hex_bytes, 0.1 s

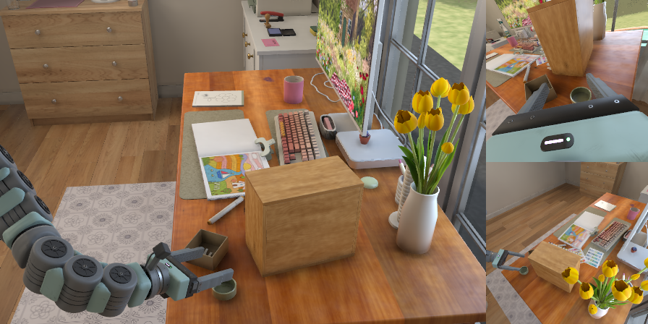R -79 760 819, 68 35 64, 69 0 -73, 89. Base. Camera 838, -1 52 86, 100 1 0

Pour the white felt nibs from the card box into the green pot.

82474D82E8D17FC7B828B800800800
